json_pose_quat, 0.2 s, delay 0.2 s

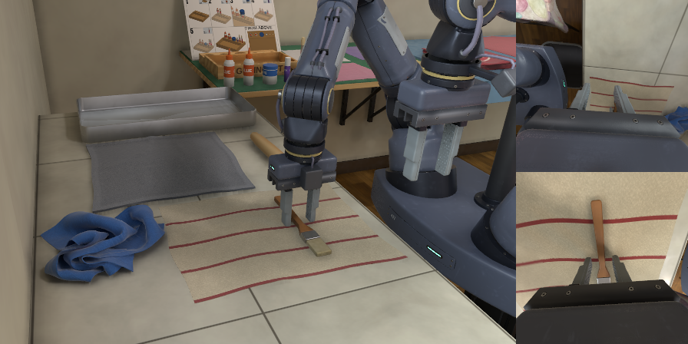R 449 -11 19, -1 0 -100, -100 1 1, 38. L 364 190 198, 0 0 -100, 100 1 0, 45. Base. Camera 811 660 480, -34 -83 -44, -93 37 3
{"right": {"position": [0.449, -0.011, 0.019], "rotation": [0.003, 0.705, -0.709, -0.002], "gripper": 0.038}, "left": {"position": [0.364, 0.190, 0.198], "rotation": [0.002, 0.705, 0.709, 0.000], "gripper": 0.045}, "base": [0.000, 0.000, 0.000]}

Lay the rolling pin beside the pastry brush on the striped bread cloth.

{"right": {"position": [0.450, -0.013, 0.050]}}
